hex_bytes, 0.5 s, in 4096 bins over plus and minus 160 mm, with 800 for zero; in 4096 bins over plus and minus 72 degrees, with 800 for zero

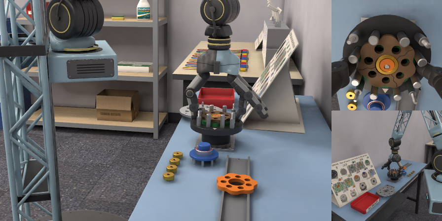R 140 338 1121, 0 100 0, 98 0 -19, 90, tips 0 -58 176, 30 124 157, 0 56 178, -30 124 157. Camera 426, 0 28 96, 100 0 0

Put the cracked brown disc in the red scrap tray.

7FF7FF8008008008008C980081A8028007AE8468007747F48007B8838
